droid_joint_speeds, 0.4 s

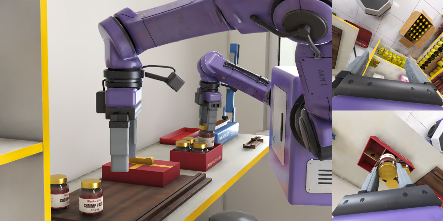R joints 126 118 78 98 -58 -137 3, 275 -681 980, 4 -13 -99, -44 89 -13, 46. L joints 164 46 29 115 -21 -94 67, 426 251 1076, 0 0 -100, 0 100 0, 94. Torso joints 721. Base. Camera 294 1179 1290, 6 -99 -14, -100 -7 1

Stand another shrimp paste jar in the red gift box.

[0.03, 0.04, -0.08, 0.01, -0.09, 0.09, -0.07, 0.61, 0.00, -0.01, 0.01, 0.00, 0.00, 0.00, 0.00, 0.00, 0.000, 0.000, 0.000, 0.000]
